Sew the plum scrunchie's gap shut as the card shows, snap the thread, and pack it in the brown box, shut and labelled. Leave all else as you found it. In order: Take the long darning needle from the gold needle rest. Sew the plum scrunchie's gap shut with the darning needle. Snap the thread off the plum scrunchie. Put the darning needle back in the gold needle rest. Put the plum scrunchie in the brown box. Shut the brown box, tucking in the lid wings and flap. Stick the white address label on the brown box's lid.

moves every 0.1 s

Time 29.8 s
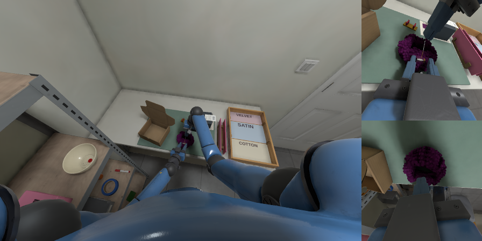C555 R512701354477596488597522489000e545648283 L507710339536540584593482469032e443656229 E493555

R504469509514502496500 L502495508490498506500
R505464510516503495500 L504497511487498508500
R506462511517503495500 L504499511486498508500
R505463511517503495500 L503501510488498507500
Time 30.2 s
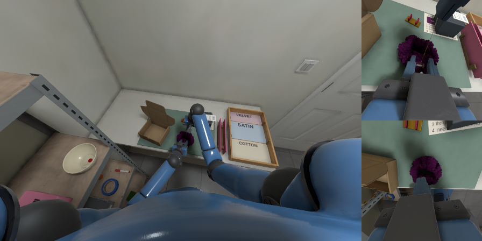C555 R514686359483598512598518490000e545651278 L509708343528558577596487475032e447656235 E493555

R505462511517503495500 L502506507493499505500
R505462511516503495500 L501510505
R505465510513502495500 L500511503
R504470510510501496500 L500510503
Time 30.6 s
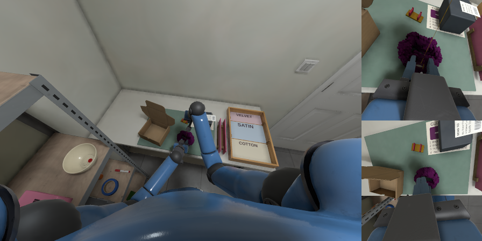C555 R516669363491593535599513489000e544651276 L509712346525564573597490476032e450656239 E493555

R504476510 L501507503
R503483509 L501505502
R502490506500500500500 L500504501499500500500
R501494504
